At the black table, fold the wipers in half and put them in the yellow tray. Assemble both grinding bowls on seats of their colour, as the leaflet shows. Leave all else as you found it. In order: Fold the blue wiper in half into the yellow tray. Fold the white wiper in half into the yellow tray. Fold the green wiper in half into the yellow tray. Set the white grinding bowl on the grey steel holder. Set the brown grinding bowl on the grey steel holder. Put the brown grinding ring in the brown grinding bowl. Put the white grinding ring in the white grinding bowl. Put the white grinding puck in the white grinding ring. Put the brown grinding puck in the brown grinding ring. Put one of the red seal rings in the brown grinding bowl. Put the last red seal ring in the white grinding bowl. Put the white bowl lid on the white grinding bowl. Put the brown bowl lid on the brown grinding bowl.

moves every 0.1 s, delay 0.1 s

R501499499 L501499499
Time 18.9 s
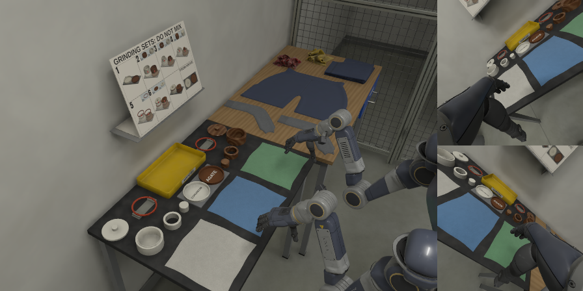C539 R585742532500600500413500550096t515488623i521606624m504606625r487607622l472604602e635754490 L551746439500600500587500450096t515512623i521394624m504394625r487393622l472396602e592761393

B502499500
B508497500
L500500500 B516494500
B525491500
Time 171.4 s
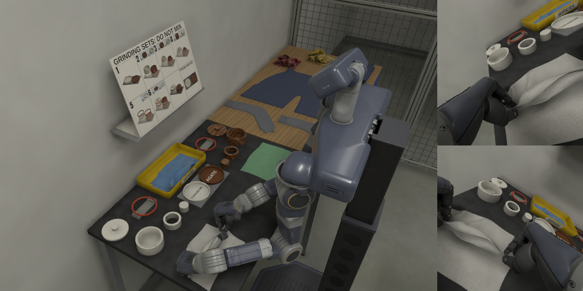C539 R503783472490598486412498548000t514529624i518543623m506545563r490543556l478542551e580762521 L479791433508598516587501451001t516470625i518453624m507455563r490457556l478458551e559768441

L502499500
R501499500 L502496500
L501492500
R501498500 L501489500
R501497500 L502487500
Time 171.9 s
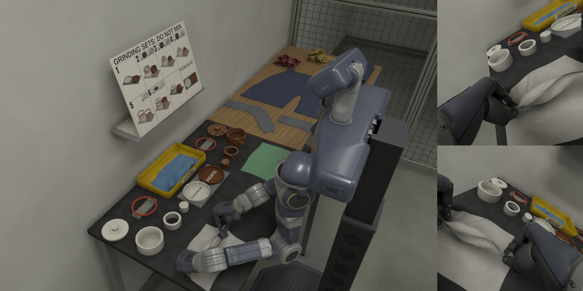C539 R503783472490598486413499548000t514529624i518543623m506545563r490543556l478542551e580762521 L479788433508598516587501451000t515469625i518453624m507455563r490457556l478458551e559769441

R501496500 L502486500
R501495500 L501485500
R501494501 L501486500
R501492501500500501500 L501486500501500501500
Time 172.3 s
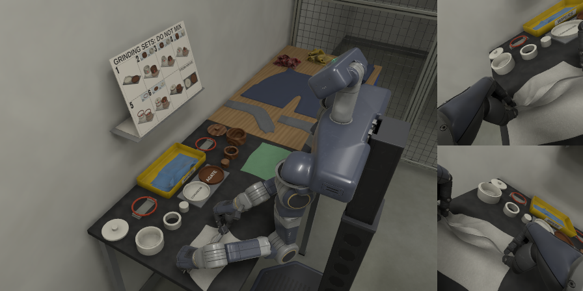C539 R503781471490598486412498548000t514529624i518543623m506545563r490543556l478542551e580762521 L479782433508598516587501451000t515469625i518453624m507455562r490457556l478458551e556769441

R501489501 L502486500
R501487500501501501500 L503486500501501501500
R500485500501501502500 L502485500501501502500
R501485501 L501485500
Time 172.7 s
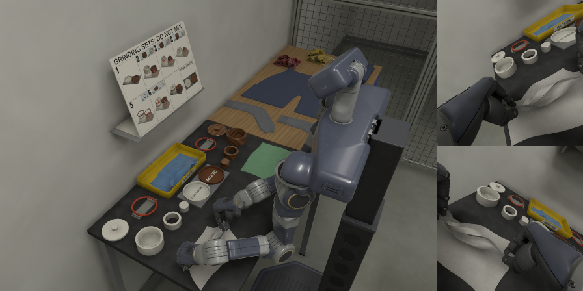C539 R503776472489598486413497549000t514529624i518543623m506545563r490543556l478542551e578761520 L479777433506598517587503451000t515469625i518453624m507455563r490457556l478458551e553768440

R501484501501500502500 L502486500501500502500
R501484501501501502500 L502486500501500502500
R501485500501501502500 L502486500501501502500
R501486500501500502500 L502486500502501503500
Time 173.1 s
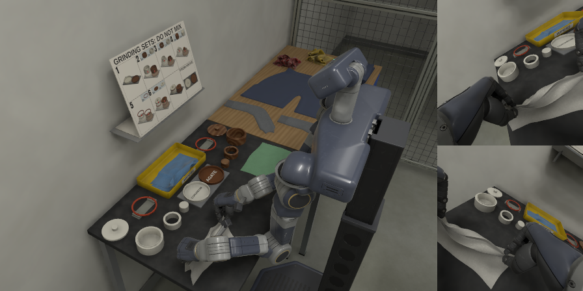C539 R503770472486598488414494550000t514529624i518543623m506545563r490543556l478542551e576760519 L479770433503598518587506450000t515469625i518453624m507455562r490457556l478458551e550768440

R500486500502500503500 L502486500502500503500
R500486501502500503500 L501486500502500503500
R501486501502500503500 L501486501502500503500
R501486502502500504500 L501486501502500504500
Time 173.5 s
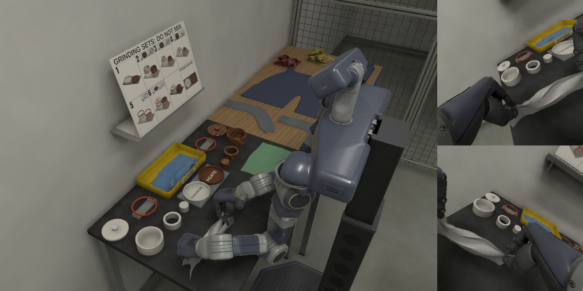C539 R502764472482598490414489550000t514529624i518543623m506545563r490543556l478542551e574759518 L479764432499598521586512450000t515469625i518453624m507455563r490457556l478458551e547768440

R500487501502500505500 L500486501502500504500
R500488501502500504500 L500487501502500504500
R500489501502500503500 L500489501502500504500
R500492501502500503500 L501492500502500503500
